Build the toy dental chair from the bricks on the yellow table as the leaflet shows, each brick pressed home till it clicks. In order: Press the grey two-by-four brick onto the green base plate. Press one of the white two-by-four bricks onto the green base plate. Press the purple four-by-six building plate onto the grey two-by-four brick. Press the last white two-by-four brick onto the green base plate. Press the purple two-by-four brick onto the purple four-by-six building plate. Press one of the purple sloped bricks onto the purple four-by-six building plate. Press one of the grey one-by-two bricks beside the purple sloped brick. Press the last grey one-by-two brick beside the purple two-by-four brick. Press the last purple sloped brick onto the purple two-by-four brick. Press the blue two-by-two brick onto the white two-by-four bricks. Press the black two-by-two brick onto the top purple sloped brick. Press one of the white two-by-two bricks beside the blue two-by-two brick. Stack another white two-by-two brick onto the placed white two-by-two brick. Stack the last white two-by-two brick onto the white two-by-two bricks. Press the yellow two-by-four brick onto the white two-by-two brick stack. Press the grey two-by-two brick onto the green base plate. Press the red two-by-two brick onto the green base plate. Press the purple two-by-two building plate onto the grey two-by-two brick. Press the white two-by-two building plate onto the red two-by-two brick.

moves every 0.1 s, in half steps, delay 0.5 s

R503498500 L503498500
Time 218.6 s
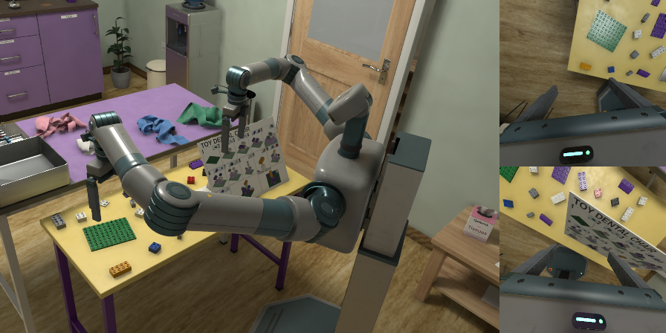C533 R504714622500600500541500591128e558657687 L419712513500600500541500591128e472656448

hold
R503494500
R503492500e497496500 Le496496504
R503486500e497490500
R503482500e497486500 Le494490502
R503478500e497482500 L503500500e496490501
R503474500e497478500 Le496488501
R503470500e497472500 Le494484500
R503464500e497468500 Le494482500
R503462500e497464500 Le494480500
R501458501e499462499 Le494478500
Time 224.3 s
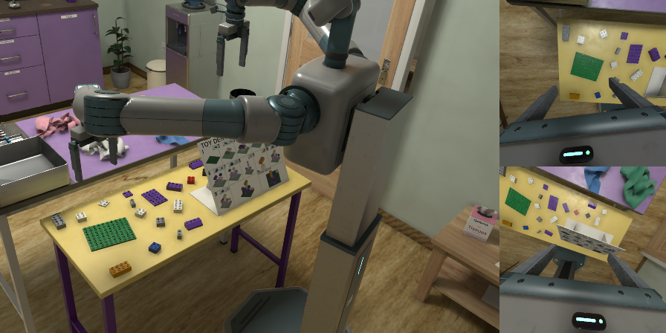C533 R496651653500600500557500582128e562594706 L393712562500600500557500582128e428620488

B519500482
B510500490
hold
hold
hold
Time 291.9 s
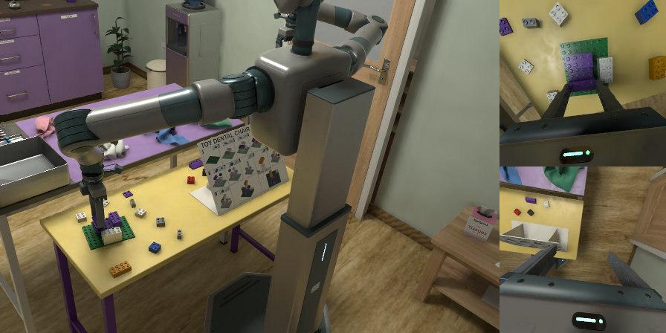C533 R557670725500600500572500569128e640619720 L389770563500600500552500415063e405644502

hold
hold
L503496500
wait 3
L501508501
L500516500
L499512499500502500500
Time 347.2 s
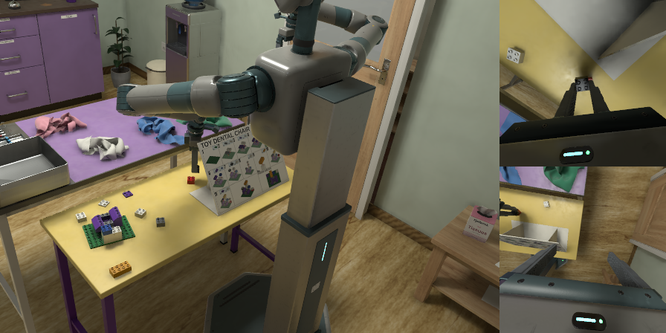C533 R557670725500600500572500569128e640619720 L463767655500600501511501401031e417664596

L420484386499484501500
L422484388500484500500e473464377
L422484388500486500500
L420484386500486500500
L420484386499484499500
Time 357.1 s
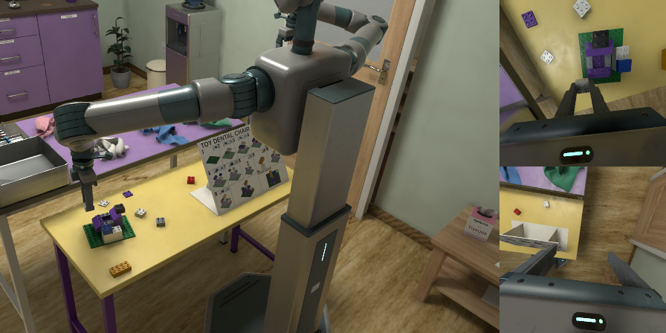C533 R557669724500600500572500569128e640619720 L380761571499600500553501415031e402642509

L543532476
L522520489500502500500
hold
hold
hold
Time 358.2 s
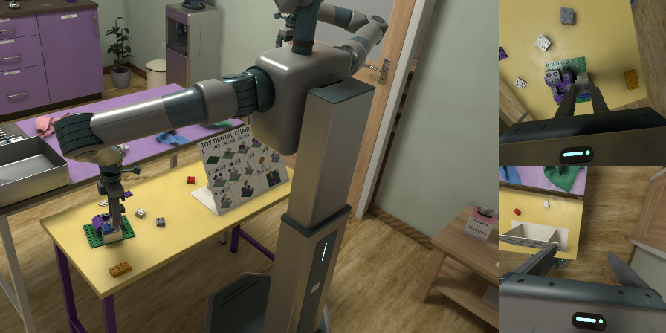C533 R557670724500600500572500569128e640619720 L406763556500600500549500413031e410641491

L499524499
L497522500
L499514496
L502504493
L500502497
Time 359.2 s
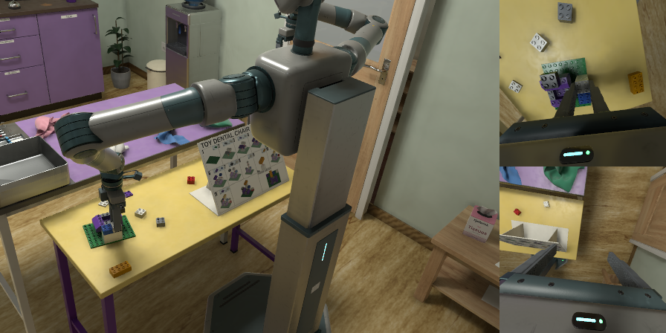C533 R557670725500600500572500569128e640619720 L407769556500600500549500413031e408643494

L500506503
L503512500
L503518497
L503520497
L503518497
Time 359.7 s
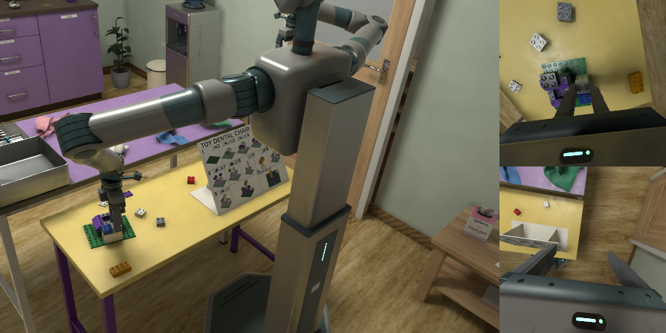C533 R557670725500600500572500569128e640619720 L406769556500600500549500413031e408643494

L503516497
L503510497
L503504497
L503502497
hold
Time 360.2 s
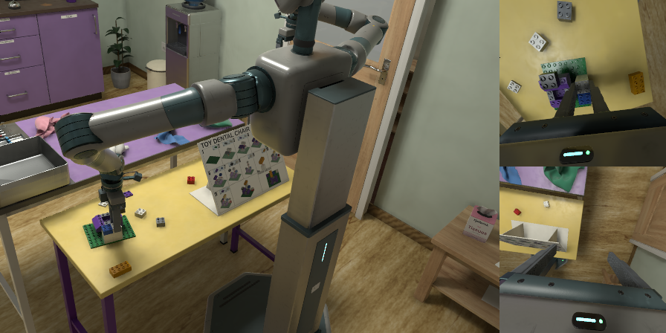C533 R557670725500600500572500569128e640619720 L406770556500600500549500413031e408643495

hold
hold
hold
L503502500500500500510
L503502500500500500508
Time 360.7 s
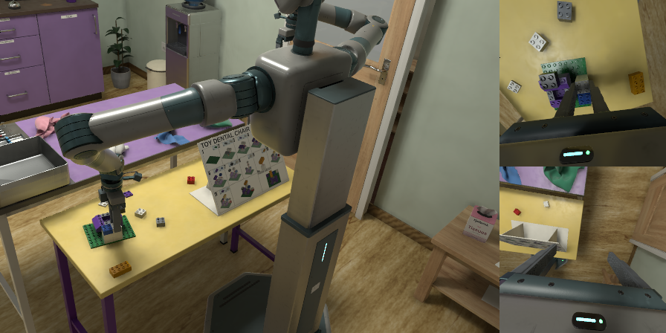C533 R557670725500600500572500569128e640619720 L406770556500600500549500413031e408643495

hold
L501498499
L501496499
L501484499
L501470499
L508450501500498500500
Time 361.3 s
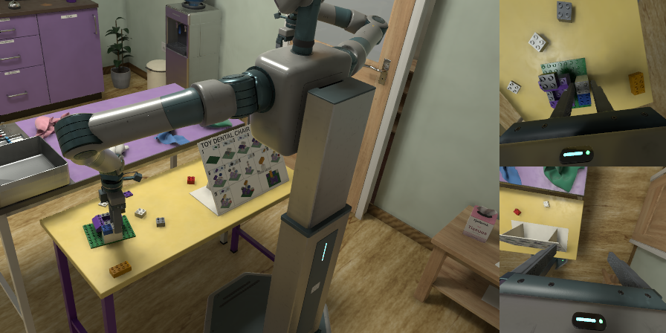C533 R557670724500600500572500569128e640619720 L407770556500600500549500413038e408644495

L518438505500494500500
L542444517500482500500
L565460531500470500514
L580484544500462500500e482512537
L577504557500456500500
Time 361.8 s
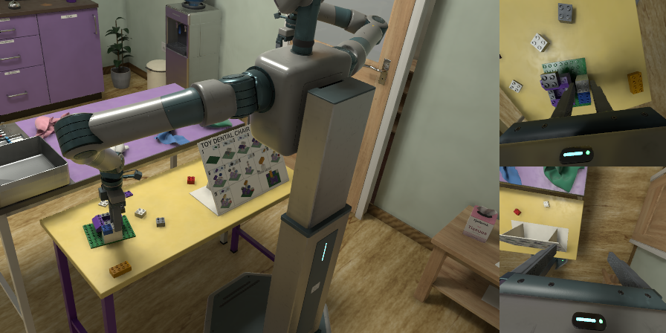C533 R557669724500600500572500569128e640619720 L407767556500600500549500413039e409643494

L564524569500452500500
L548538575499450499500
L529548584501450499500
L510554590501452499500
L494554593500456500500
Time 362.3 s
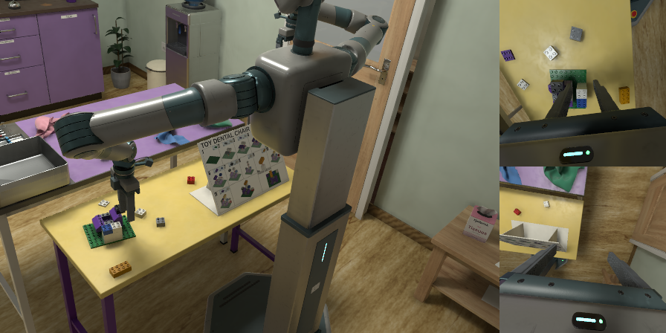C533 R557669724500600500572500569128e640619720 L417759562499600500564501423053e409641492

L482552588500460500500e484544597
L479542570501470501500
L483528547501478501500
L490514525
hold
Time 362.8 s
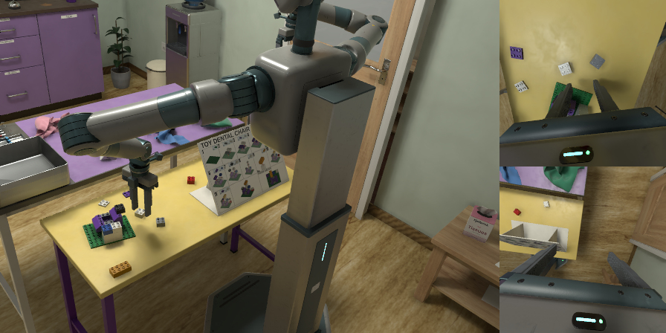C533 R557670725500600500572500569128e640619720 L425768579500600500587500450053e403651510

hold
hold
hold
hold
hold
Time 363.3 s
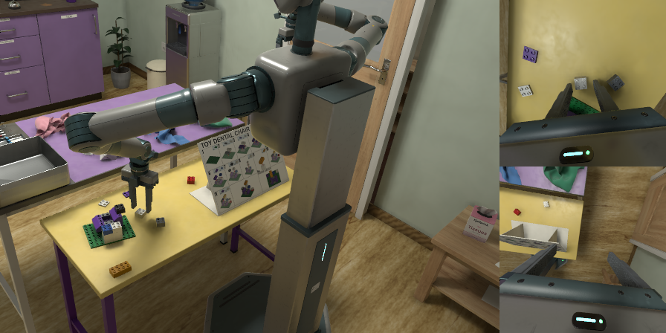C533 R557670725500600500572500569128e640619720 L421775591500600500594500467053e401658525

hold
L499500499
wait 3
L499510499500506500500
L496522498500512500500
L496530498
L499528499501508499500
L500518497
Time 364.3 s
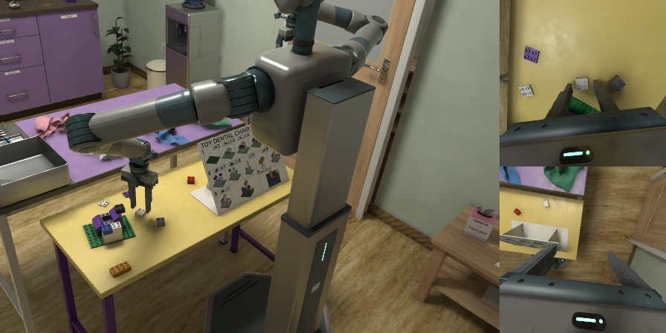C533 R557670725500600500572500569128e640619720 L421775591500600500594500467053e401658525

L500508497
hold
hold
hold
L501498499500498500460
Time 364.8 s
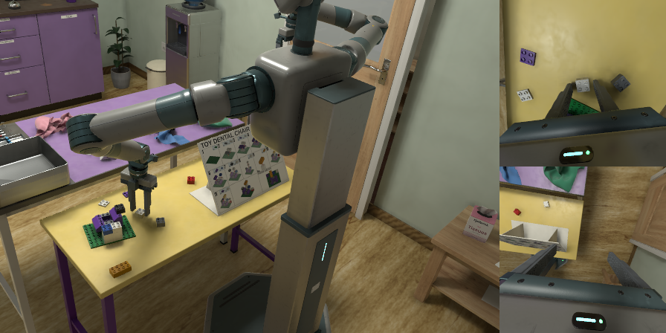C533 R557670725500600500572500569128e640619720 L420780591500600500593500462053e402660527

L501498499500500500460
L501498499500500500462
hold
L501492499
L503482497500498500500
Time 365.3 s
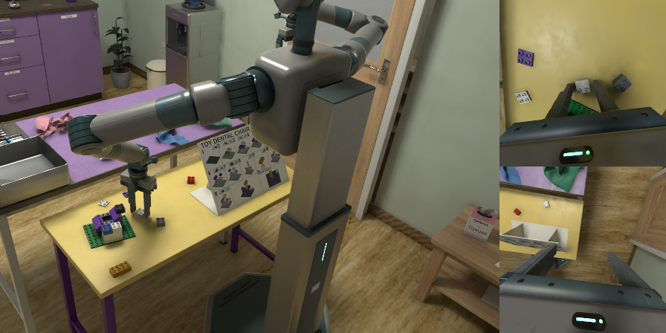C533 R557670725500600500572500569128e640619720 L420781591500600500592500461052e402660527

L508466485500492500500
L516452464500482500500
L524442436500466500500
L527438409500450500500
L516436392500436500500
L495436386500428500500
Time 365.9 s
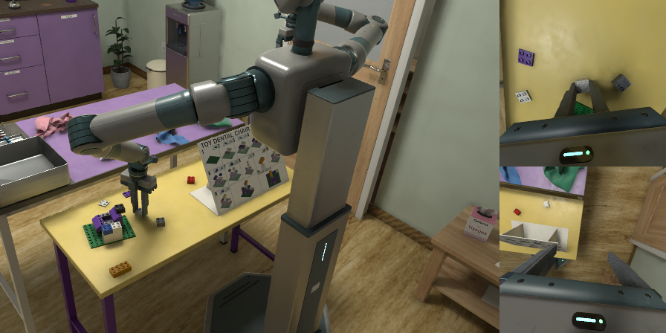C533 R557670725500600500572500569128e640619720 L420780591500600500592500462031e402660526

L471440395499426499500
L450450408499428499500
L435468427499436499500
L428494443500446500500
L434512459500458500500e507482483
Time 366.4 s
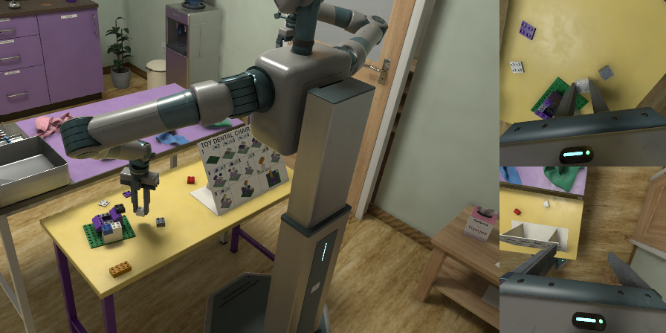C533 R557670725500600500572500569128e640619720 L424768578500600500599500488031e404654509

L449518473499470501500e500494497
L467514484499482501500
hold
hold
L500498497
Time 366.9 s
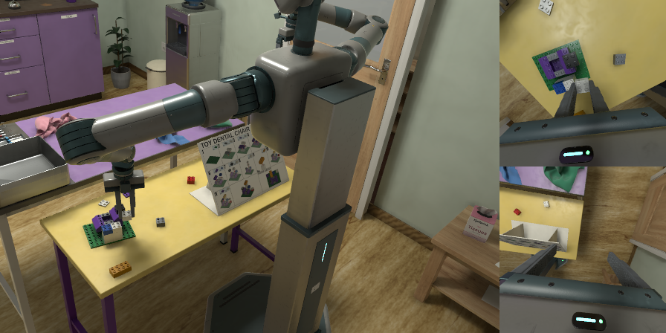C533 R557670724500600500572500569128e640619720 L414760559500600500593500537031e411644489

hold
hold
L501510499
L503518497
L503512497
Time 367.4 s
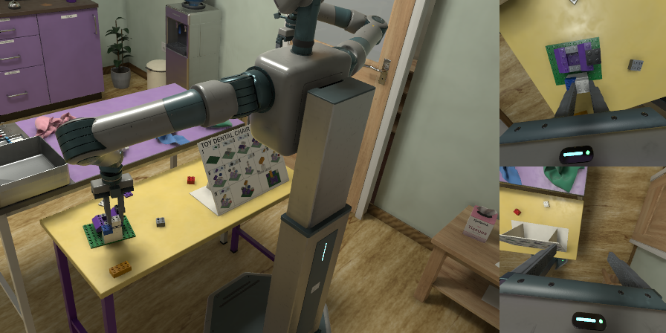C533 R557670724500600500572500569128e640619720 L406763556500600500587500549031e411643489

L502500496501500501500
hold
L504502499
L503502503
L501502504
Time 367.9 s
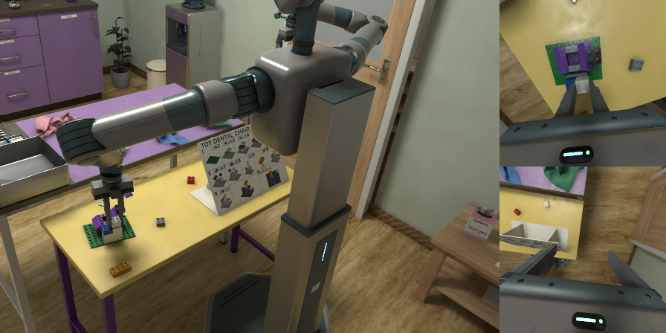C533 R557670724500600500572500569128e640619720 L407764556500600499587500549031e411644489

L499502499
L496500493
L502500493
L509500498
L505500503
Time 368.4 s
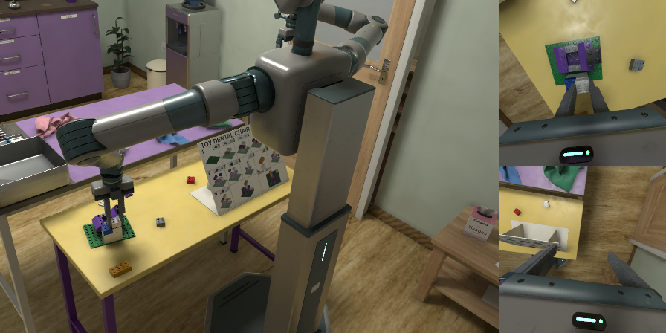C533 R557670724500600500572500569128e640619720 L407764556500600500587500549031e411644489

L498502504
L497506503
L500512500
L500518497
L500522497
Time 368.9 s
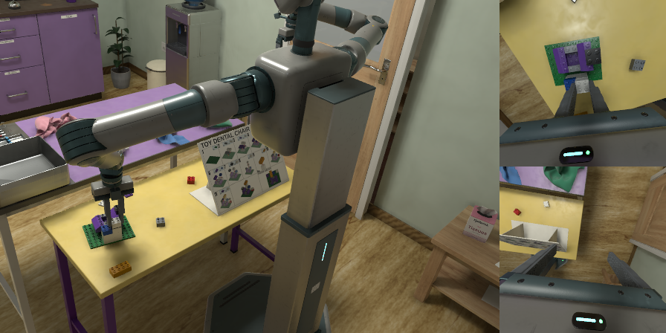C533 R557670725500600500572500569128e640619720 L407764555500600500587500549031e412644489

hold
hold
L500510497
L500502497
hold
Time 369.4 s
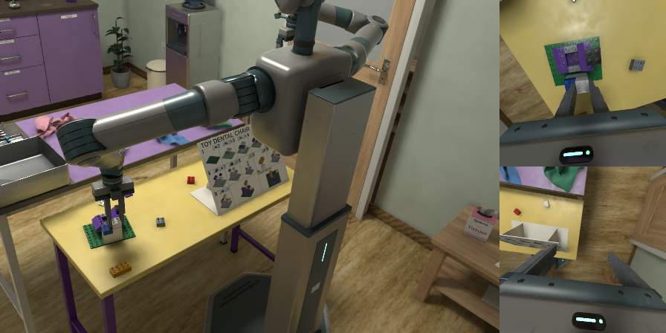C533 R557670725500600500572500569128e640619720 L407765556500600500587500549031e411644490

hold
hold
L501502499
hold
hold
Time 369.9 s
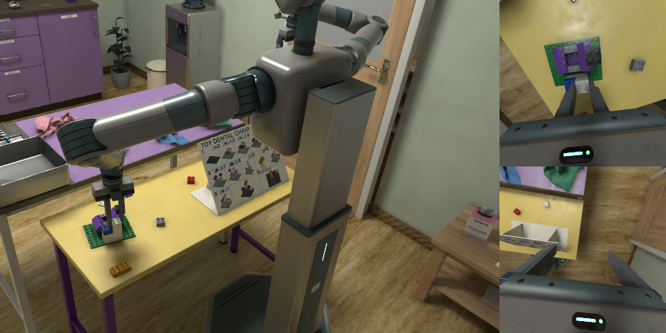C533 R557670725500600500572500569128e640619720 L407765556500600500587500549031e411644489

L501502499500500500510
hold
hold
hold
L501490499
L501478499
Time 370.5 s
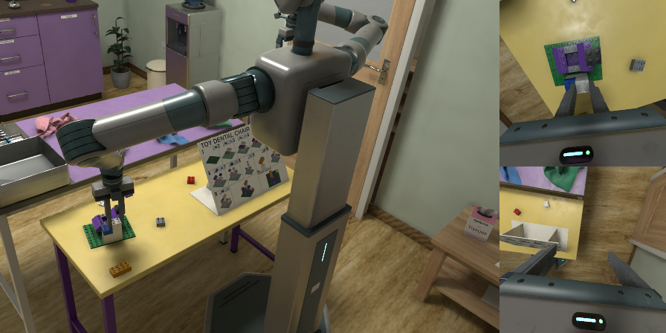C533 R557670725500600500572500569128e640619720 L407765556500600500587500549031e411644489

L504460504
L508446515500498500500
L520442538500496500512
L537448569500492500500
L552462595500490500500e465516569
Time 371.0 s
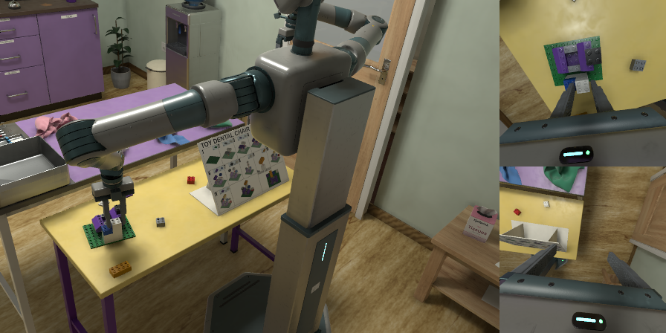C533 R557669724500600500572500569128e640619720 L407765556500600500587500549041e411644489

L561476614500488500500e456526592
L565484621500486500500e454530611
L566490623501486499500
L568492624501486499500
L569494623500486500500
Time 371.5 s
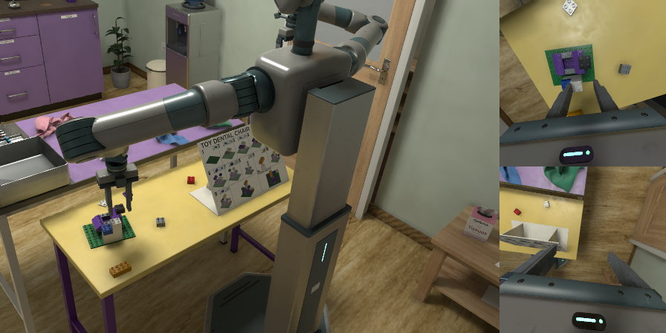C533 R557669724500600500572500569128e640619720 L411755563500600500586500552053e411642489

L569494623500486500500
L568492624500486500500e484538642
L568492624500486500500e491534644
L566492626501488499500e501530646
L568494624501488499500
